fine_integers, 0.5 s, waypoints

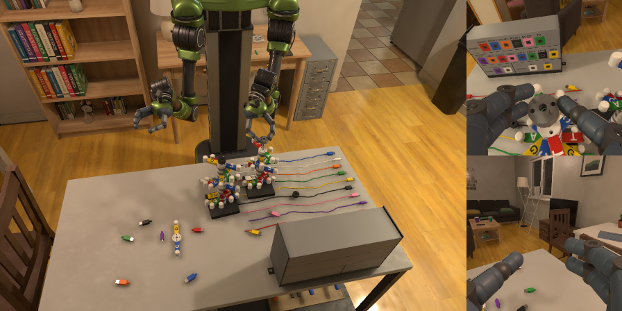R 569 -437 1097, 81 -58 -2, -57 -81 13, 44, tips 0 -31 145, 12 30 146, -12 30 147. L 657 -6 1056, 86 10 -50, -2 -98 -22, 26, tips 0 22 145, 12 -19 146, -12 -23 147. Base. Camera 1475 -298 1837, -68 15 -72, 19 98 2
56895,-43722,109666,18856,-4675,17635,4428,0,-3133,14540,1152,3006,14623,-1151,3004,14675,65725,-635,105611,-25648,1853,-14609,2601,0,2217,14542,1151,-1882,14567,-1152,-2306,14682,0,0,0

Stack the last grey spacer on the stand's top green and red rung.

56895,-43722,109670,18858,-4676,17634,4403,0,-3139,14535,1152,2944,14616,-1151,3014,14668,65659,-619,104946,-25650,1856,-14613,1167,0,2017,14441,1152,-1982,14567,-1151,-1806,14578,1,2,0
